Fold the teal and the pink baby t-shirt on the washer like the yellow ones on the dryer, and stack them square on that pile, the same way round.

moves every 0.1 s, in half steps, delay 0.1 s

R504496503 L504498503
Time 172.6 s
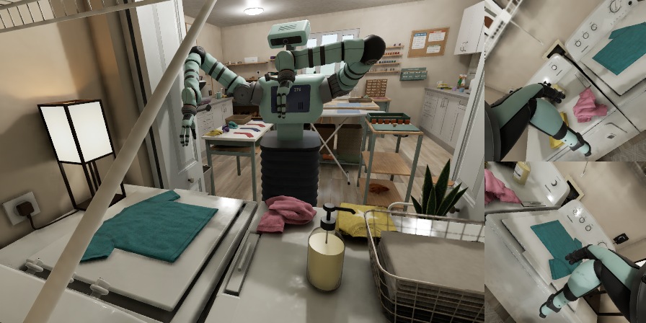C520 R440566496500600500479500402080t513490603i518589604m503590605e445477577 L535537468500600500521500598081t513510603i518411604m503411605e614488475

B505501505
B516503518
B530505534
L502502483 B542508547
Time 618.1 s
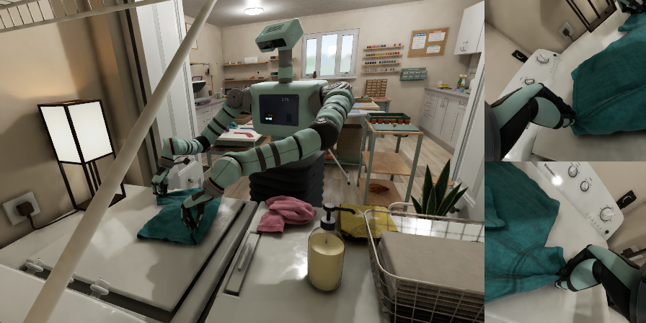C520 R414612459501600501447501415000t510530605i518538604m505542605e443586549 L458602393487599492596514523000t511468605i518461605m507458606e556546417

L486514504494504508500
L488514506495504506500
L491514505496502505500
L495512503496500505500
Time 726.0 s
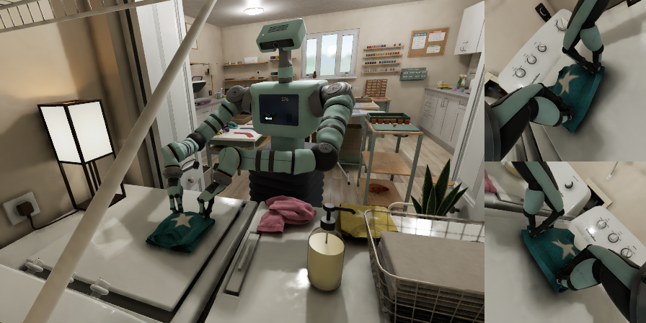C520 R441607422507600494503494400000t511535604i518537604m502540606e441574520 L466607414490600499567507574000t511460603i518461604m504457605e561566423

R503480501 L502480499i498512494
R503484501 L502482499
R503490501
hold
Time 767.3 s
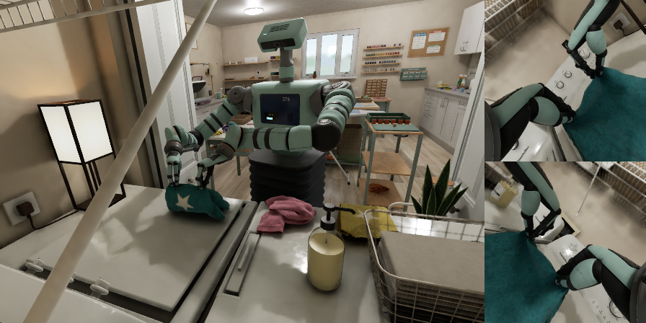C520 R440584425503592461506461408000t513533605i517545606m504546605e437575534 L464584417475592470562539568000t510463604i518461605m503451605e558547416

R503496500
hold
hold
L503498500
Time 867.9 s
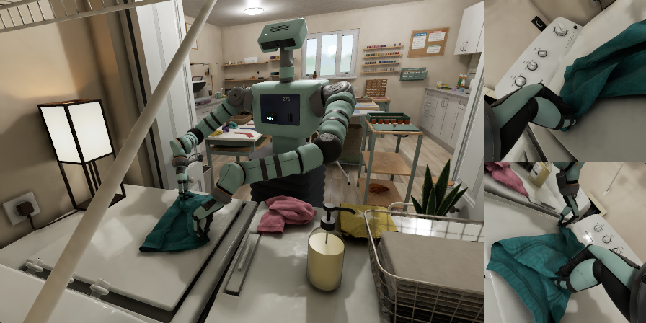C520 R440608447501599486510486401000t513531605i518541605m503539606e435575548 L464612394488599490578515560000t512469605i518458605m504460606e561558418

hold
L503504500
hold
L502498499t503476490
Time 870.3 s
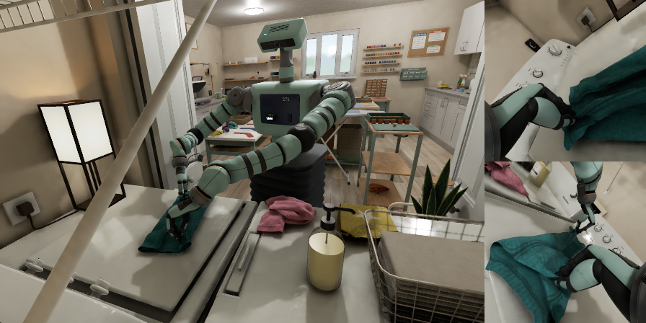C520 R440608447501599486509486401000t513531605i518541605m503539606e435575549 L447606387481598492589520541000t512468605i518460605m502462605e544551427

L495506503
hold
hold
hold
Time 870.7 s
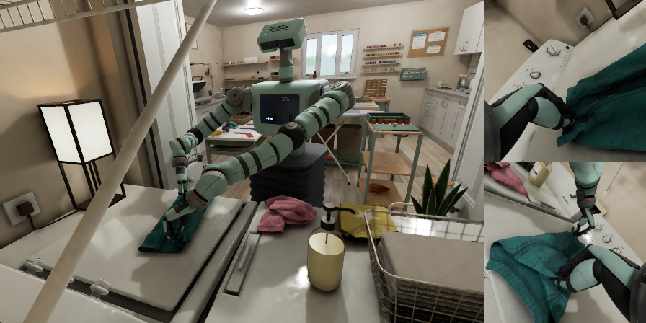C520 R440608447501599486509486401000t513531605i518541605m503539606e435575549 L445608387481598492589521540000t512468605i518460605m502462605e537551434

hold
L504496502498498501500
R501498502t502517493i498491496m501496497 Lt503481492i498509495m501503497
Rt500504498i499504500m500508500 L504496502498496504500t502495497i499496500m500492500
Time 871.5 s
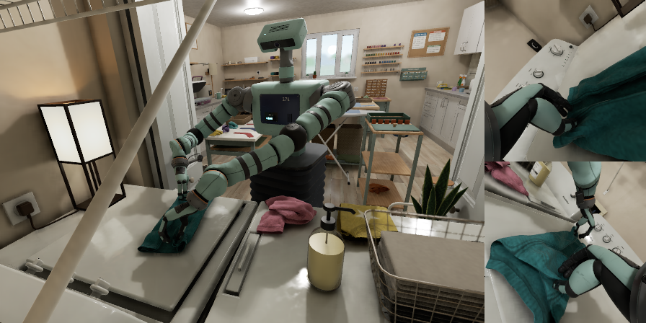C520 R439608447501599486510486401020t513523604i518556606m503556606e435575549 L445608387478597489587524543020t513477604i518444606m503444605e539552432

Rt500498500m500502500 L502494503497492507500t500503500i500499500
R503496500 L502494503496492505500
R503494500 L502494503496492505500
R504486502 L504488502496490508500t500499500
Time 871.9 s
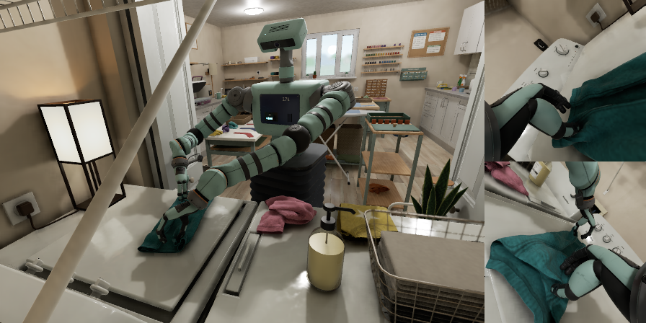C520 R439608447501599486509486401028t513519604i518560605m503560605e435575549 L444607387475596485583529548029t513482604i518440605m504440605e541552431

R505478504 L503480500496486508500m500501500e509496489
R505474504 L504478502496486508500e506494491
R507474503498502501500 L504476502497488507500
R511474502497504500500 L507474503498490504500
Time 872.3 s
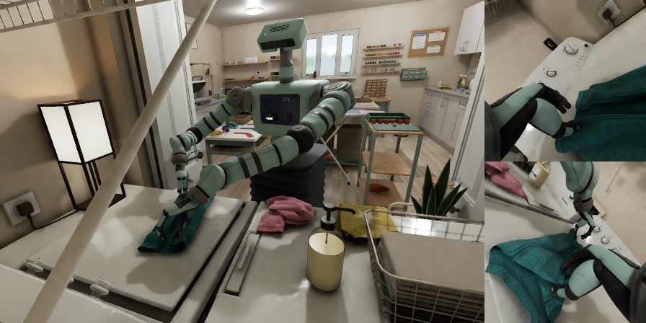C520 R440604448501599486509486401028t513519604i518560605m503560605e434573549 L444604387471594479576535554028t513481604i518440605m504440605e543552428

R516476501497506500500 L511476505498490501500
R517476500497506500500 L514478502498490501500
R519478499497504500500 L513480501500492503500
R519482499497504500500 L513482501500494503500
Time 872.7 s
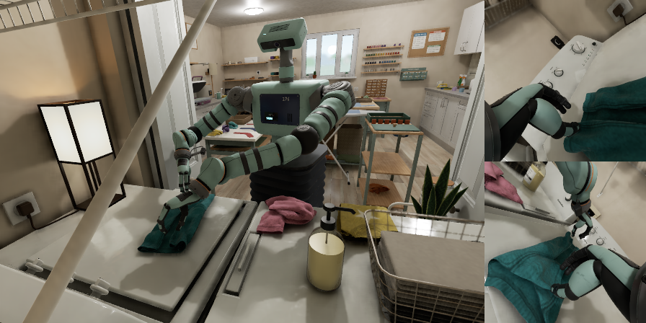C520 R443599448501599484505484401028t513519604i518560605m503560605e433573549 L445599387472593476572537559028t513481604i518440605m504441605e546552426

R514486500498504501500 L513484501500494500500
R510490500 L508488501
hold
hold
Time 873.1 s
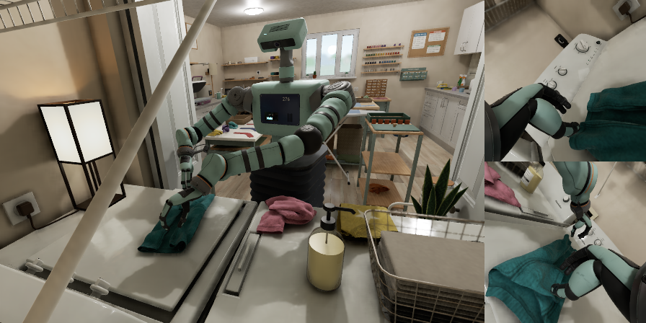C520 R445597447500598483503483402028t513519604i518560605m503560605e433573549 L447597387472593475570537561028t513481604i518440605m504441605e548552424

hold
R497496492t500494500i500505500m500506500 L507496507500498500500t500506500i500494500m500494500
R494496485t500488500i500511500m500512500 L514496512502496499500t500512500i500489500m500488500
R491496480t500484500i500515500m500516500 L515498514505494497500t500512500i500488500m500488500
R489496478503502500500m500511500 L514498512507492495500m500492500
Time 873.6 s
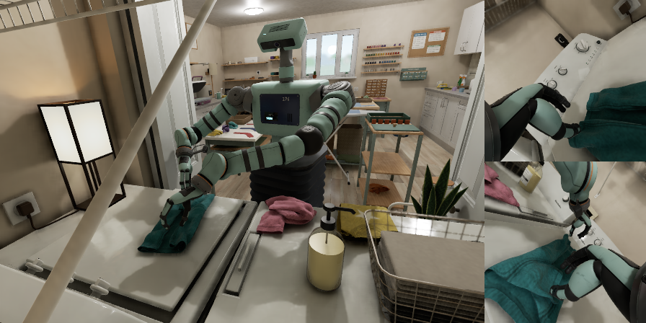C520 R444597446500599483503483402039t512514604i518565605m503565605e433573547 L448597388473593475569537563038t513486604i518435606m504435605e549552423

R487498478504502499500 L511498512510490493500t500504500
R484500474504502499500 L511500512510488493500
R483500473506504501500 L511500512511486492500
R483500473508504501500 L510502510510484490500
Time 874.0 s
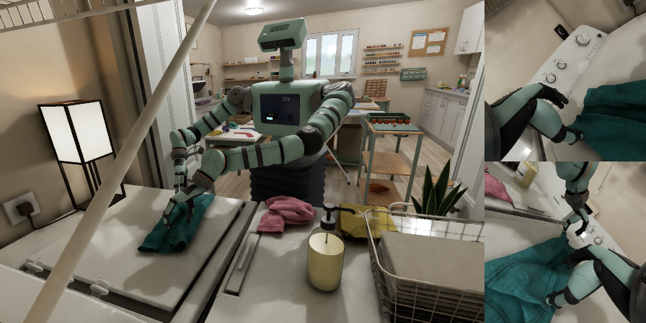C520 R440598440501599485502485401061t512502604i518576605m503576605e433571541 L450598391479596480565529570054t513494604i518427606m504427605e549552424

R485502472507504500500 L509502509510484490500
R485504472506504501500 L510504508513484491500
R486506473506504501500 L507504507513484491500
R488508476507502500500 L506506505511484492500
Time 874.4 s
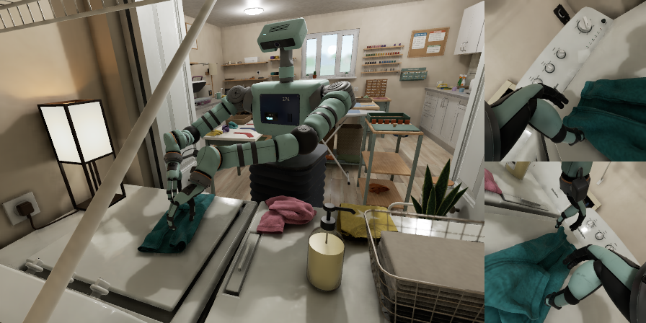C520 R436599434500600491499491400061t512502604i518576605m503576605e433569533 L451599393488598487558518579054t513494604i518427606m504427605e545552427

R488508479508502501500 L507508507511484492500
R490510482507504503500 L509508506510484490500
R492512486506504501500 L508510504509486491500
R496514488 L506512505508490494500
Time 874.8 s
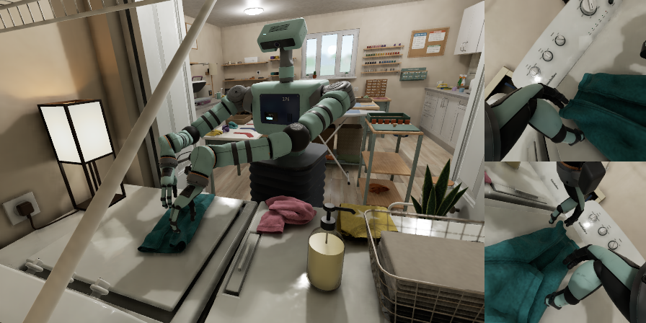C520 R433602429500600497497497400061t512502604i518576605m503576605e434568527 L453602394496600494549507587054t513494604i518427606m504427605e540551431

R497520492 L506518505505494497500
R498524494 L508526504
R501524494 L508528504
R500522497 L507524503
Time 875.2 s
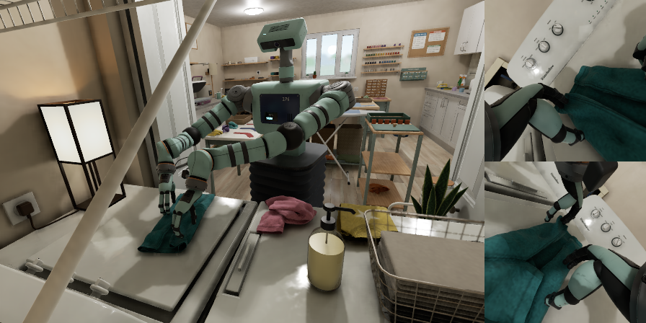C520 R431607427500600498496498400061t512502604i518576605m503576605e436569524 L453607395499600498544502590054t513494604i518427606m504427605e536551435

R502512499 L506512501
hold
R504496502
hold
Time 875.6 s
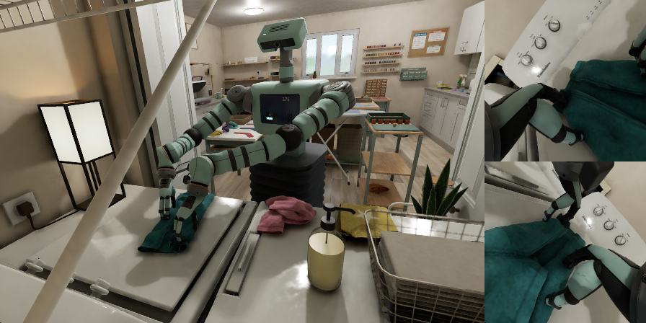C520 R431610426500600498496498400061t512502604i518576605m503576605e437570523 L453610395499600498544502590054t513494604i518427606m504427605e536552437

hold
hold
L507496503
hold
R503496500
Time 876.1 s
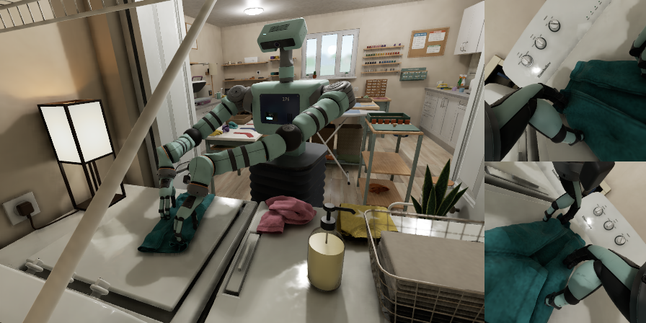C520 R431610427500600498496498400061t512502604i518576605m503576605e437570524 L453610395499600498544502590054t513494604i518427606m504427605e536553436

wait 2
R503498500 L506498501
R503500500 L506502501
R503502500 L506504501
R503502500 L504504502
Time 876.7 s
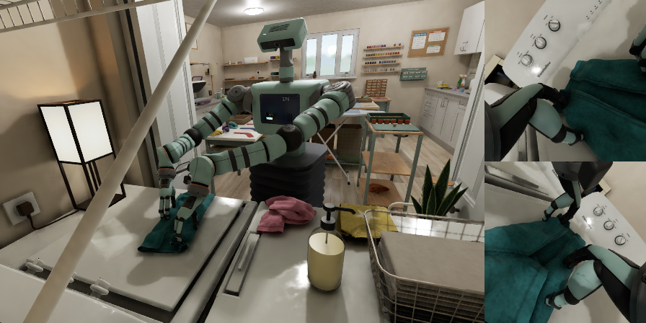C520 R431611426500600498496498400061t512502604i518576605m503576605e437570524 L454611395499600498544502590054t513494604i518427606m504427605e536553436

R503502500 L504504502
L504504502
R503502500
L506502501
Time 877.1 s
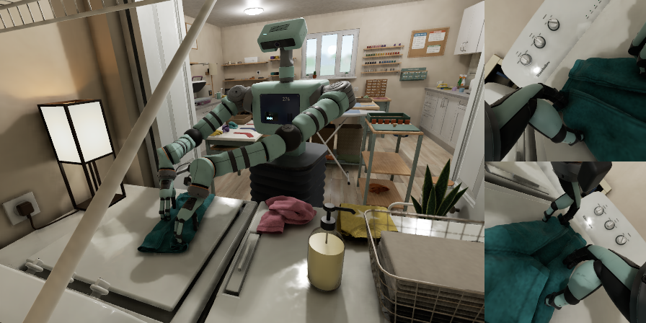C520 R431612427500600498496498400061t512502604i518576605m503576605e438570523 L454612395499600498544503590055t513494604i518427605m503427605e535553437

R500502500
R501504502 L506504501
Rt501501500m501501500
hold
hold
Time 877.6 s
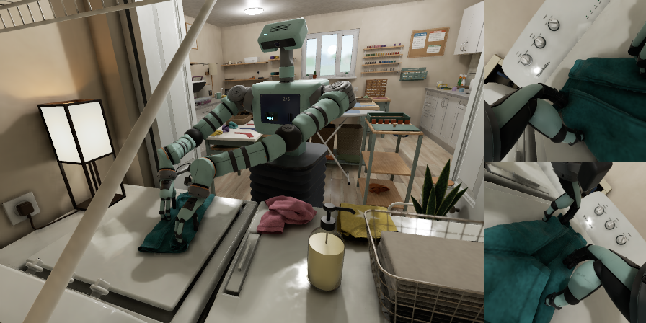C520 R431612427500600498496498400061t512502604i518576605m504577605e438571523 L454612395499600497544503590055t513494604i518427605m504427605e535553437

R502504499t501500501
L504504499i500501500
hold
Rt502501500
hold
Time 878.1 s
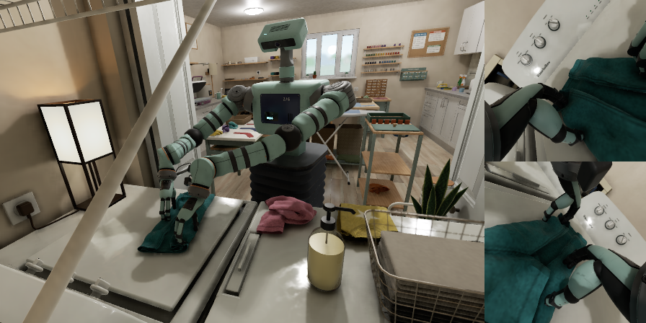C520 R431612426500600498496498400062t512502605i518576605m504577605e438570523 L454612395499600497544503590055t513494604i518427605m504427605e535553438

R501498502 L506498501m500500501
R501490502m499500500 L506490501t500500501
R502480499 L506480501
R502472499 L508472504i500501500
R502468499t499500500 L512470506
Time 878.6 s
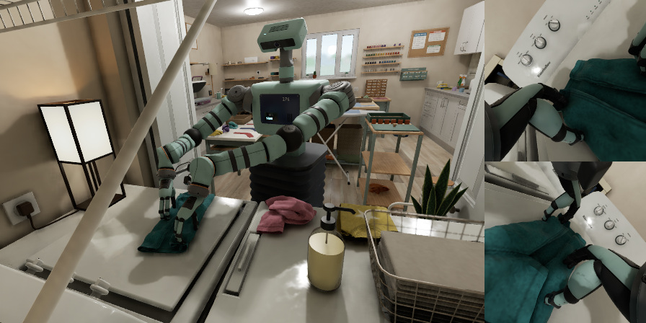C520 R431610426500600498496498400061t514502605i518576605m503577605e437570523 L454610395499600498544502590055t513495605i518427605m504427606e536553436

R502470496 L515470507t500497500i500503500m500502499
R500474493 L516474508500502500500t501489499i500508500m500504499
R499478488500498500500 L517480510500504500500t500502499i500501500m500501499
R496484481500496500500 L523484518502508499500t500503499i500496500m500498500
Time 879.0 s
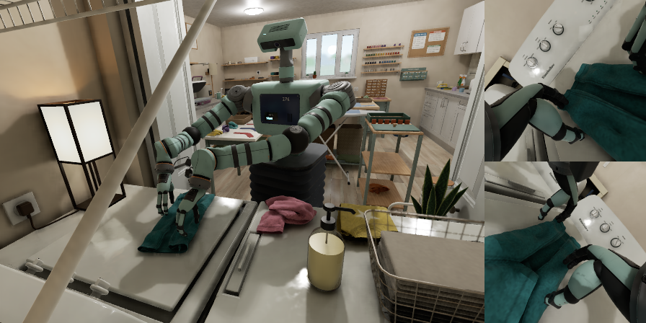C520 R430605425500600498496498400061t513502605i518576605m503577605e436567522 L456605396499600498545502589049t513491605i518431605m504429605e541553431

R494488470498494501500 L531486530503512500500
R492490461498494501500 L535488539503514500500t500502500i500497500
R492490457498494501500 L535492546502516499500
R495492455 L523494550e522510489
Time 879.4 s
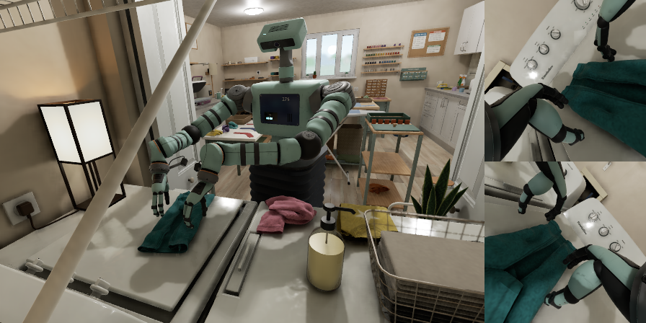C520 R428603419500600498500498400061t513502605i518576605m503577605e438564515 L461602402499600499552502586054t513494604i518427605m504427605e549557425

R497496453 L506498550502498499500
R501500456498502501500 L493500549502490499500
R503504459498504501500 L486504549502490499500
R506504467498504501500 L486506539500492500500
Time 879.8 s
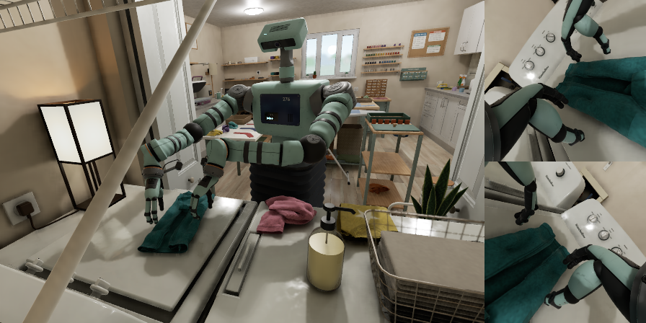C520 R427602408501600497501497400061t513502605i518576605m503577605e443559504 L463602412499600499552501585055t513494604i518427605m504427605e551560426

R506504477 L491506529500492500500
R505510487 L495510521
R504514492 L499514513
R504516495 L499516508
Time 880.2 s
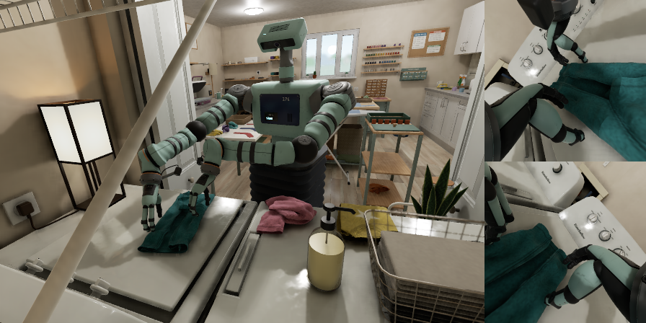C520 R428605402500600497500497400061t513502605i518576605m503577605e449556496 L460605419500600500548501588055t513494604i518427605m504427605e547561430

R506518498 L499518506
R504518502500502500500 L501520504
R504516502 L502518503
R504510502 L502510503
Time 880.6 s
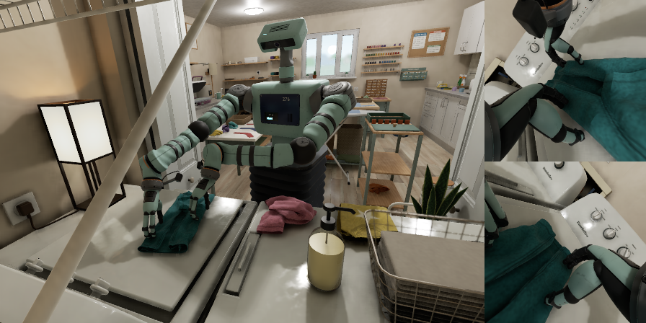C520 R428610401500600497499497400061t513502605i518576605m503577605e452556493 L459609420500600500548501588055t513494604i518427605m504427605e546563432

L504502502
hold
hold
hold
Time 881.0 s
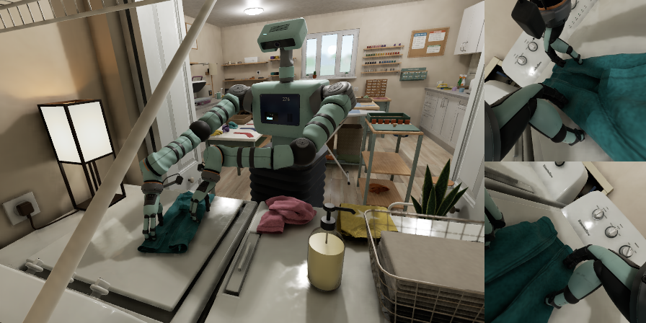C520 R428611401500600497499497400062t513502605i518576605m503577605e453555492 L460611420500600500548501588055t513494604i518427605m504427605e546564432

hold
hold
L500498500
R505496507
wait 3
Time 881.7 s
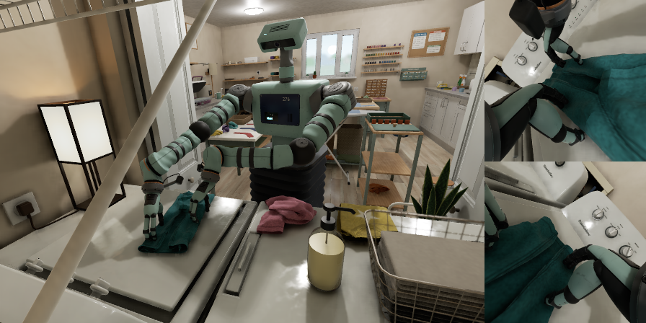C520 R428611401500600497499497400061t513502605i518576605m503577605e453556493 L459611420500600500548501588055t513494604i518427605m504427605e546563432

hold
R502498503 L503500500
R502502503 L503502500
R504504502 L502502503
R505506504 L501504502
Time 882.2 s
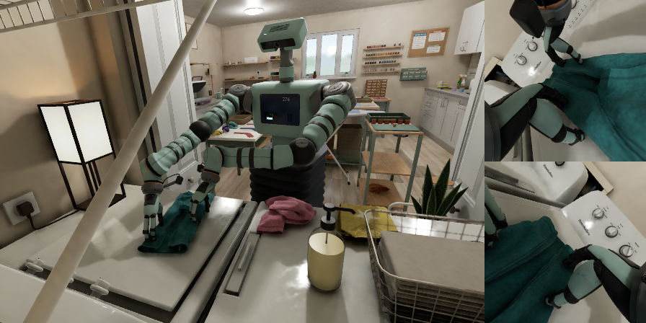C520 R428612401500600497499497400062t513502605i518576605m503577605e453556492 L459612420499600499548501588055t513494604i518427605m504427605e546564432

L500506500
R502504503m501500500 L502506499
hold
R501506502 L502506499
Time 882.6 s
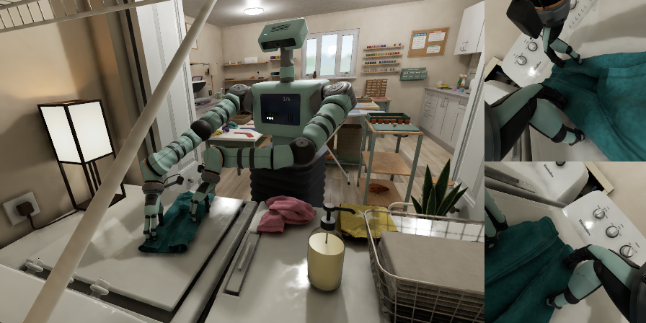C520 R428612401500600497499497400061t512502604i518576605m503577605e454555491 L459612420499600499548501588055t513494604i517427605m503427605e546564433

Lm500500501
hold
hold
R501496504t501503500i500496500m500496500 L503498500t500496500i500503500m500503500
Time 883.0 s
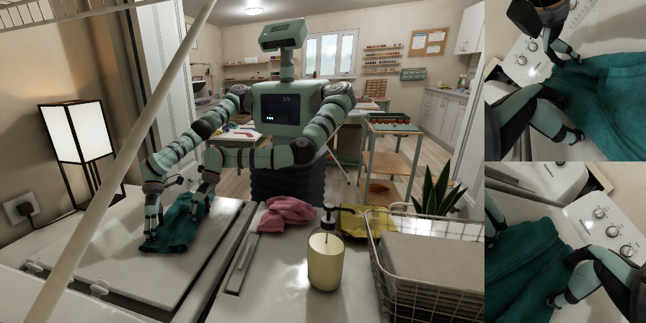C520 R428612401500600497499497400062t512502604i518576605m504577605e454555491 L459612420499600499548502588055t513494604i517427605m503427605e546564433

R501486504t501505500i500494500m500495500 L503490500i500502500m500501500
R502476503i500494500m500495500 L501482502t500490500i500507500m500503500
R505470507t500505500i500495500m500495500 L502472506t500499500i500501500m500501500
R505466511t500503500m500499500 L505468507t500492500i500505500m500504500
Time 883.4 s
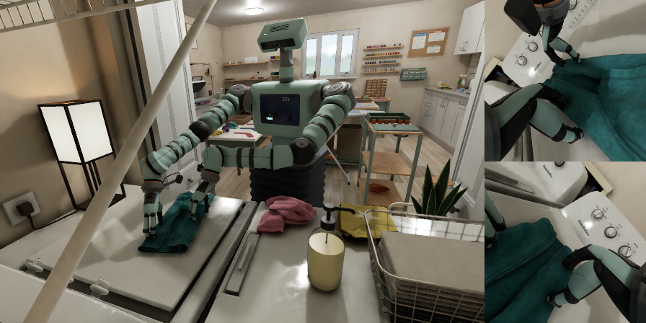C520 R428610401500600497499497400053t512506604i518571605m504572605e452556493 L459611420499600499548501588048t513490604i517430605m503429605e546564432

R506466513t501511500i500493500m500497500 L506470508t501486498i500509499m500507499
R508474514499498498500t500502500i500499500m500498500 L506476508t500502500i501500500m500501500
R506482515499496498500i500501500 L504482509498502501500i500497500
R502490510 L503490508
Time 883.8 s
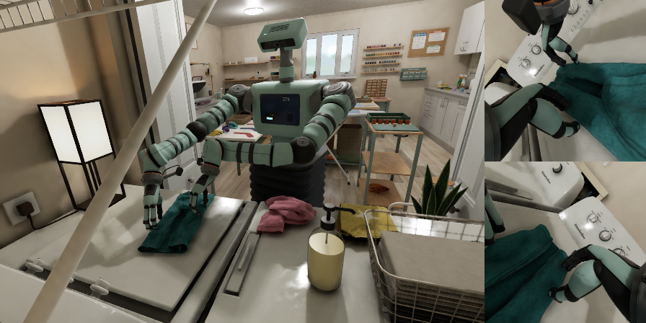C520 R428604403501600497499497400041t513513605i518566605m504569605e448557498 L460605421499600500548501588032t513480604i518437605m504434605e546562431

L504496502500502500500i500498500
L503496500t500502500
R505496504
hold
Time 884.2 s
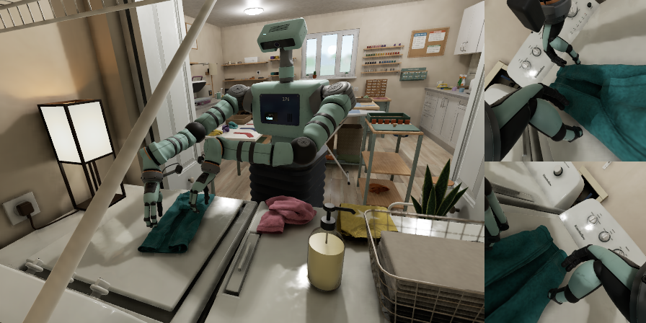C520 R428603404501600496501496400045t512510604i518568605m504568605e447558499 L460604422499600499549501587045t513489605i518432605m503431605e546562431

hold
R504492512499498498500 L504494509498502501500
R504490524498496497500 L506490515498504501500
R505488531498494497500 L507488520498506501500
